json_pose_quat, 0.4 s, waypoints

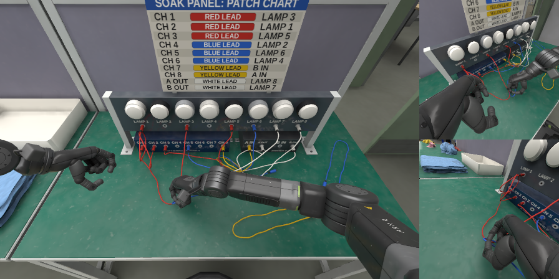R 369 118 843, -26 32 -91, 77 64 0, 0, tips 19 39 108, 19 50 109, 7 45 62, -10 43 56, -22 42 51. L 350 278 1028, -21 -46 -86, -95 31 6, 13, tips 18 -27 107, 17 -66 108, 7 -44 75, -10 -40 66, -22 -39 59. Base. Head 0 47. Camera 71 4 1485, 68 0 -73, 0 -100 0
{"right": {"position": [0.369, 0.118, 0.843], "rotation": [0.188, -0.414, -0.886, -0.090], "gripper": 0.000, "thumb": [0.019, 0.039, 0.108], "index": [0.019, 0.050, 0.109], "middle": [0.007, 0.045, 0.062], "ring": [-0.010, 0.043, 0.056], "little": [-0.022, 0.042, 0.051]}, "left": {"position": [0.350, 0.278, 1.028], "rotation": [0.227, 0.574, -0.776, 0.126], "gripper": 0.013, "thumb": [0.018, -0.027, 0.107], "index": [0.017, -0.066, 0.108], "middle": [0.007, -0.044, 0.075], "ring": [-0.010, -0.040, 0.066], "little": [-0.022, -0.039, 0.059]}, "base": [0.000, 0.000, 0.000], "head": [0.001, 0.821]}

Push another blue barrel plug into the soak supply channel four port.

{"right": {"thumb": [0.019, 0.050, 0.100], "index": [0.021, 0.039, 0.100], "middle": [0.007, 0.045, 0.063], "ring": [-0.010, 0.044, 0.055]}, "left": {"position": [0.349, 0.278, 1.029], "ring": [-0.010, -0.040, 0.067]}, "base": [-0.010, 0.092, -0.001]}
